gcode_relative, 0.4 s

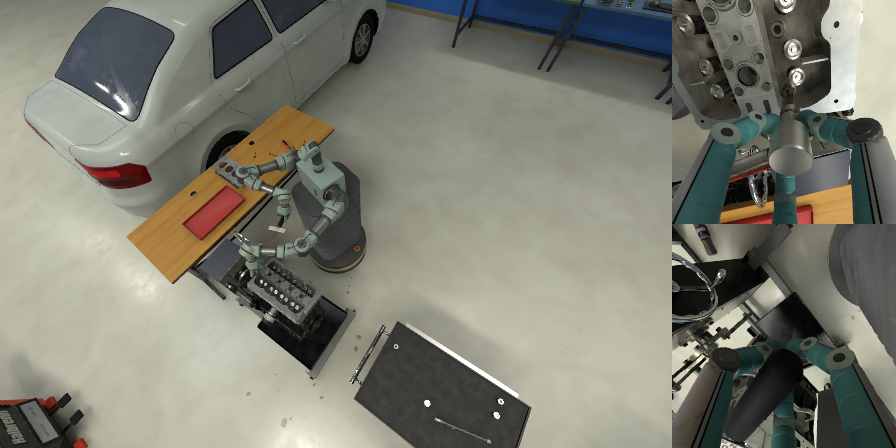R 336 -46 911, 25 -2 -97, -58 80 -17, 5, tips 0 -11 147, 9 5 146, -9 5 146. L 660 193 984, 13 1 -99, 80 59 12, 14, tips 0 23 145, 11 -5 146, -10 -4 145. Base. Camera 550 1016 2515, -25 -43 -87, -78 62 -9

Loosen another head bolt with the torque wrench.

T1 G91 G1 X-2.0 Y0.0 Z-0.4 A0.0 B0.0 C0.0 S2.1
T2 G91 G1 X-1.5 Y-0.1 Z0.1 A0.0 B0.0 C0.0 S26.0
